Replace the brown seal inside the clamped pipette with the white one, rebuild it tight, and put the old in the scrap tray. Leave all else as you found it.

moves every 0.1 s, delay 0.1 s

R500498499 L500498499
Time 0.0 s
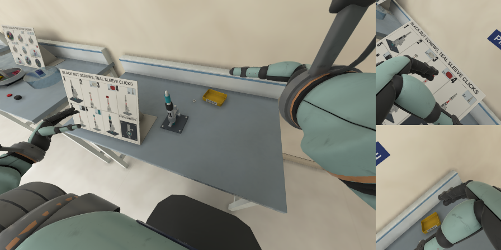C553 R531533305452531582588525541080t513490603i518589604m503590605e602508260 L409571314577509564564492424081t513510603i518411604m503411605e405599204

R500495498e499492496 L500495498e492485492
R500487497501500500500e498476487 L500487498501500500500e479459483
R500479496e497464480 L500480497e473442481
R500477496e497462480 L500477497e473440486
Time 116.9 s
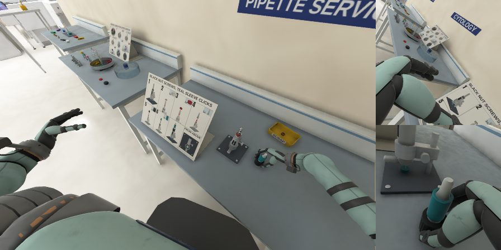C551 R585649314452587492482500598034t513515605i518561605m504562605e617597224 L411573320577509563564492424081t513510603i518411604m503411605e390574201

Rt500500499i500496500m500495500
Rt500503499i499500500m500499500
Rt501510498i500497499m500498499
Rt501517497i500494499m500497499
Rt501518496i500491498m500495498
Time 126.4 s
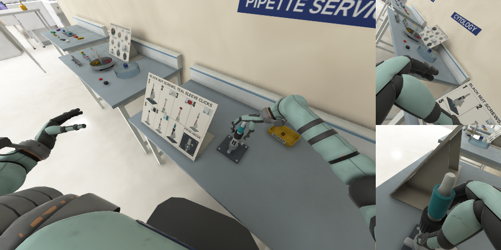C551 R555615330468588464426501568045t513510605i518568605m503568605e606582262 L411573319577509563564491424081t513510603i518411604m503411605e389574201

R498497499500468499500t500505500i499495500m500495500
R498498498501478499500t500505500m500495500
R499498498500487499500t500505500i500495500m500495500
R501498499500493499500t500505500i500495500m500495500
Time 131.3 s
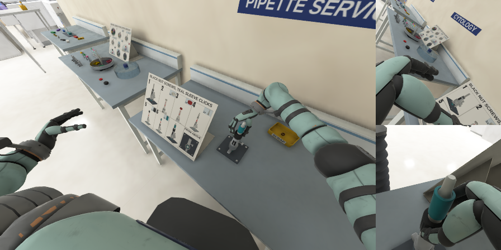C551 R555615330492587452401500517028t513520604i518559605m504561605e588572278 L411573320577509563564491424081t513510603i518411604m503411605e390575201

R501498499500511500500
R502499499501518500500
R503499498501527501500
R503499498500537501500
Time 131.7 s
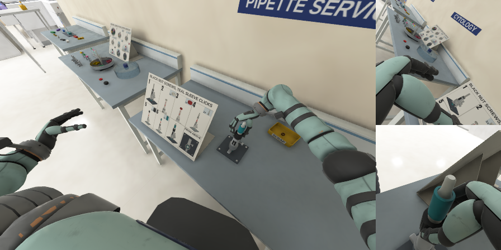C551 R555615330485588454406501533028t513519604i518559605m503560605e595575274 L411573320577509563564491424081t513510603i518411604m503411605e390575201

R504499497500547500500
R504499496500555500500
R504500496500558500500e533509453
R502500495501556501500e521508463
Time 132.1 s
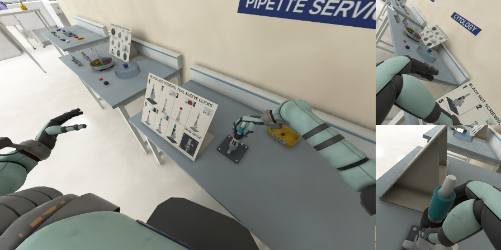C551 R555615330460588474447501585028t513519605i519559605m503560605e612582255 L411573320577509563564491424081t513510603i518411604m503411605e390575201

R501500494501555501500e506516475
R500500495500555501500e489527488
R499500496500557500500
R499499496501559500500
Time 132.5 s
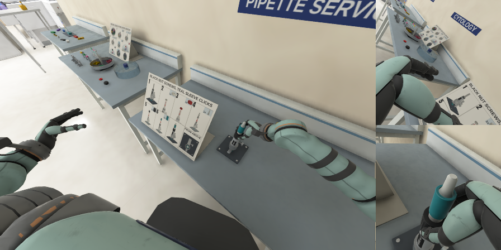C551 R555615330454588512527501596027t513520604i519560605m503561605e615589244 L411573320577509563564491424081t513510603i518411604m503411605e390574201

R499499496502553500500
R499498497501543499500t500513497i499491498m500494498e437539512
R499498498500530499500t500506499i499496499m500497499e440533505
R500498497500518499500t500500499i500501500m500501500e454523499
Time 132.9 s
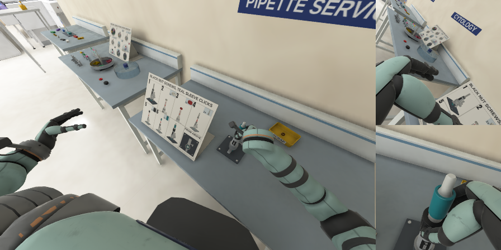C551 R555615330475587542586500551028t513520605i519559605m503561605e593606249 L411573319577509563564491424081t513510603i518411604m503411605e390574201

R501499497500506499500t500499500i500502500m500502500
R501499498500495500500t500499500i500502500m500502500
R503499499500482500500t500498500i500502500m500502500
R503499500500469500500t500495500i500504500m500504500
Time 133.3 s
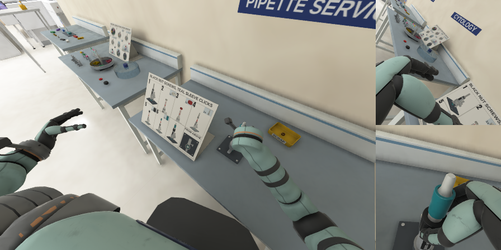C551 R555615330480587545591500541032t513518604i519562605m503563605e584611249 L411573319577509563564491424081t513510603i518411604m503411605e390574201

R503499501499457500500t500492500i500506500m500505500
R503500502499447500500i500505500
R503499502500441500500t500496500i499503500
R503497502500440501500
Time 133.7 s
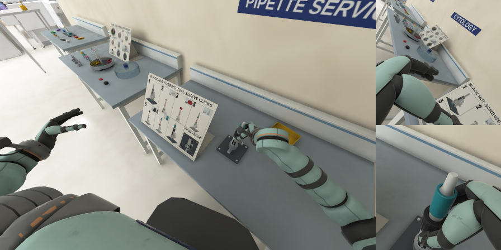C551 R554616330459588524552501586043t513512605i519567605m503567606e607598245 L411573320577509563564491424081t513510603i518411604m503411605e390575201

R503496504500441501500
R502496505500442501500e495479528
R500496505500442502500e477489540
R497496504501442502500e465488550
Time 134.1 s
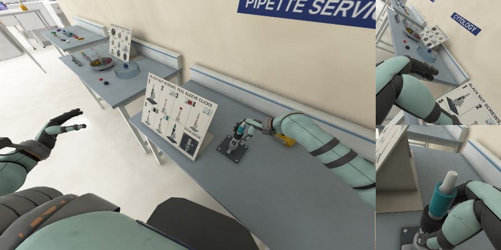C551 R555616330455588488477502597045t513510605i518568605m503568605e614583250 L411573320577509563564492424081t513510603i518411604m503411605e389574201

R496496502501447501500
R497497500500455501500t500503500i500498500m500498500
R498497499500466500500t500506500i500495500m500495500
R498498499501476499500m500495500
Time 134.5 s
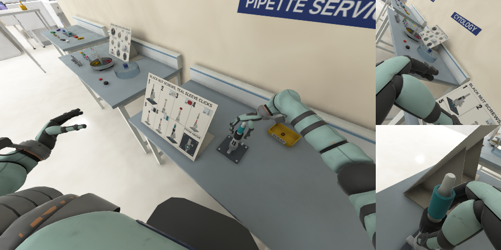C551 R555615330479587456410499543045t513511605i518568605m503568605e598577270 L411573319577509563564491424081t513510603i518411604m503411605e390575201

R500498499500485499500t499505500i500495500m500495500
R501498499500492499500t499504500i500495500m500495500
R501499499500498499500t500504500i500495500m500495500
R500499498500503500500t500504500i500495500m500497500
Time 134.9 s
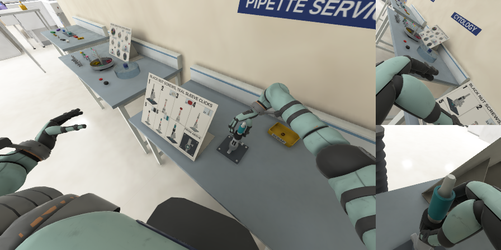C551 R555615330490587452402499519034t513516605i518563605m503563605e589572278 L411573319577509563564491424081t513510603i518411604m503411605e390575201

R501499498500509500500t500501500i500499500
R502499498500516500500t501508498i500496499m500497499
R503499498500526500500t502514497i500493498m500495498
R503499498500535500500t502517496i500490498m500494498
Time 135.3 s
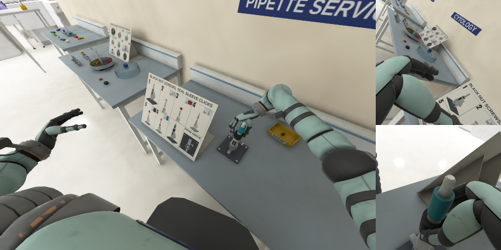C551 R555615330487587453404500527031t512517605i518560606m503561606e594575274 L411573319577509563564491424081t513510603i518411604m503411605e390575201

R504499497500545500500
R504500496500554500500t501517496i499490498m500493498
R504500495501557500500t501516496
R502500495501557500500e524506461
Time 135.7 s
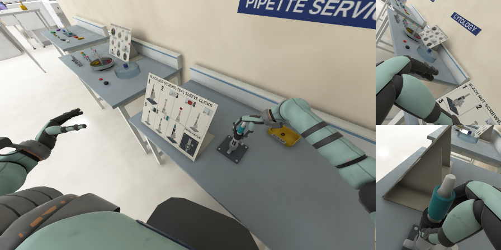C551 R555615330464588468435501576028t513519604i518559605m503560605e611581256 L411573320577509563564491424081t513510603i518411604m503411605e390575201

R500500494500556501500e509514473
R500500494501555501500e493525486
R499500495501557501500
R499499496501559501500
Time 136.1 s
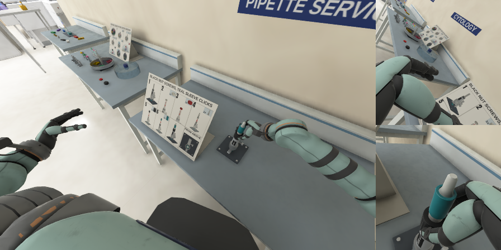C551 R555615330454588510523501597028t513520604i518560606m503561605e616587244 L411573320577509563564491424081t513510603i518411604m503411605e390575201

R499499496501554500500
R498498497501545499500t500514497i499489497
R499498498500533499500t500507499i500495499m500497499e440535507
R500499498500520500500t501500500i500501500m500501500e450527499
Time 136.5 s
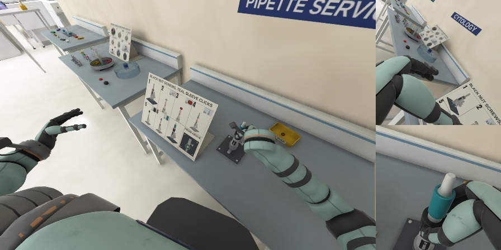C551 R555615330474587542585500553028t513520604i518560606m503561605e596604250 L411573319577509563564491424081t513510603i518411604m503411605e390574201

R500499497500508500500t501500500i500502500e471516496
R501499498500497499500t501499500i500503500m500502500e492506495
R502499499500484499500t500498500i500502500m500502500
R503499500500472500500t500497500i500503500m500504500
